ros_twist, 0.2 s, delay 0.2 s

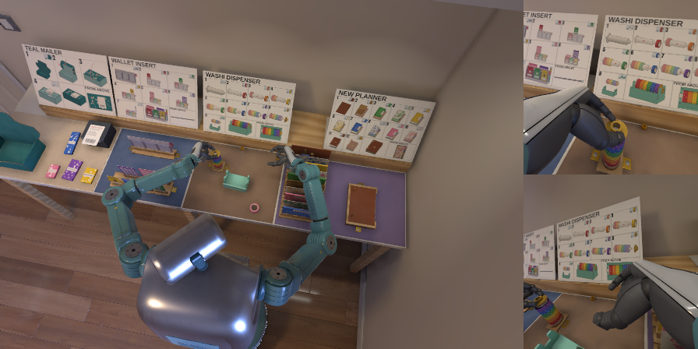R 651 -134 177, 0 82 -58, 100 -1 0, 33, tips 15 13 124, 15 80 125, 7 43 74. L 650 136 135, 36 -61 -70, -87 -50 -1, 13, tips 15 -26 124, 15 -64 125, 7 -44 67. Base. Camera -79 -223 1482, 44 8 -90, 18 -98 0

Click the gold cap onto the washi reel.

right_twist: {linear: {x: 0.000, y: 0.000, z: 0.000}, angular: {x: 0.00, y: 0.00, z: 0.00}}
right_gripper: {position: 0.034}
right_thumb: {thumb_x: 0.000, thumb_y: 0.000, thumb_z: 0.000}
right_index: {index_x: 0.000, index_y: 0.000, index_z: 0.000}
right_middle: {middle_x: 0.000, middle_y: 0.000, middle_z: 0.000}
left_twist: {linear: {x: 0.000, y: 0.001, z: -0.015}, angular: {x: 0.00, y: 0.00, z: 0.00}}
left_gripper: {position: 0.000}
left_thumb: {thumb_x: 0.000, thumb_y: 0.000, thumb_z: 0.000}
left_index: {index_x: 0.000, index_y: 0.000, index_z: 0.000}
left_middle: {middle_x: 0.000, middle_y: 0.000, middle_z: 0.000}
cmd_vel: {linear: {x: 0.000, y: 0.000}, angular: {z: 0.00}}
